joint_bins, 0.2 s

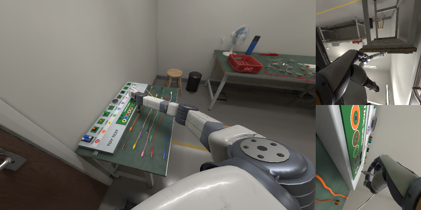R joints 55 20 -63 51 -13 -27 5, 830 -239 822, 68 -59 -44, 67 74 5, 1, tips 18 34 106, 19 56 108, 7 45 63, -10 43 57, -22 42 52. L joints -41 13 11 53 144 -107 56, 92 277 676, 68 -20 70, -24 85 47, 96, tips 15 12 123, 21 -106 124, 4 -106 125, -13 -107 122, -28 -104 102. Torso joints 661. Base. Head -30 44. Camera 121 -41 1376, 62 -35 -70, -50 -87 0

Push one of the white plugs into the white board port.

125 124 132 121 118 133 134 0 128 131 126 128 126 126 128 128 128 128 128 128 128 128 128 128 128 128 128 128 128 128 255 128 128 128 128 128 128 128 128 128 128 128 128 128 128 128 128 128 128 128 128 128
